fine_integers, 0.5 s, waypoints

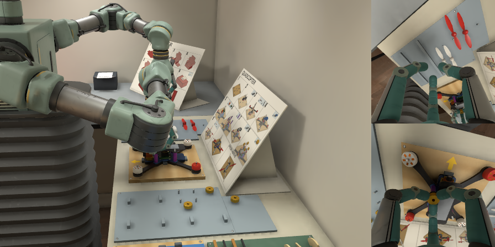R 410 -28 56, 0 0 -100, 33 95 0, 17, tips 0 -16 131, 15 7 131, -14 8 131. L 448 304 130, 0 0 -100, 100 -5 0, 25, tips 0 21 147, 18 -10 147, -18 -10 146. Base. Camera 364 -1097 572, 12 92 -37, 99 -12 2
40996,-2811,5649,-5190,-30962,7,1691,0,-1604,13070,1503,744,13114,-1438,820,13109,44811,30448,13033,22734,21667,54,2539,0,2082,14678,1785,-1038,14672,-1784,-1036,14627,0,0,0

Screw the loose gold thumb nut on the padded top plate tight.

40978,-2873,5680,-5138,-30974,1,2187,0,-1937,13095,1745,941,13148,-1705,971,13146,44805,30429,13041,22741,21675,66,2564,0,2051,14658,1826,-1005,14599,-1800,-1033,14623,9,-2,-1
